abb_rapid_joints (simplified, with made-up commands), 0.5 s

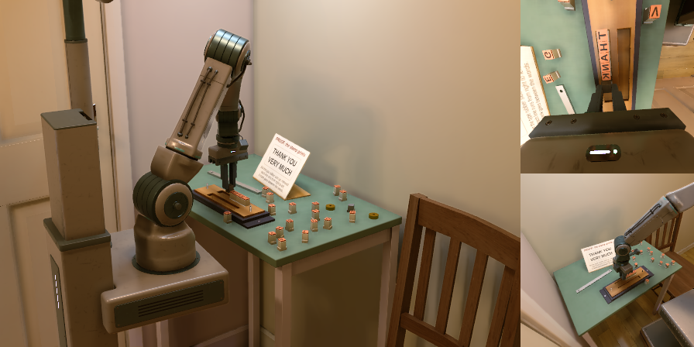R joints -11 30 42 114 -28 47 -30, 381 315 63, 0 -1 -100, -99 -15 0, 15. Torso joints 449. Base. Camera -496 -1549 843, 44 83 -34, 88 -47 0
MoveAbsJ [-10.8,30.0,42.3,114.1,-28.0,46.6,-29.6], v10, fine, tool0;
g_MoveTo 15.2;
Set_torso [449.2];
Set_base [0.0,0.0,0.0];

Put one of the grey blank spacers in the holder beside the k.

MoveAbsJ [-12.0,31.8,40.6,115.2,-30.0,44.0,-28.3], v50, fine, tool0;
g_MoveTo 12.2;
